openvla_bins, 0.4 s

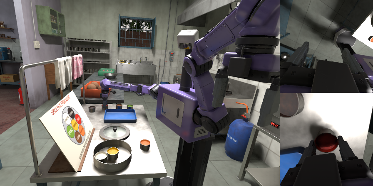R -326 115 1431, -6 96 28, -10 -29 95, 62. L 221 38 341, -6 96 28, -44 -28 86, 94. Base. Camera 573, 6 -96 -28

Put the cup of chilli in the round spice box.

128 119 125 128 125 127 156 128 128 128 128 128 128 255 128 128 128
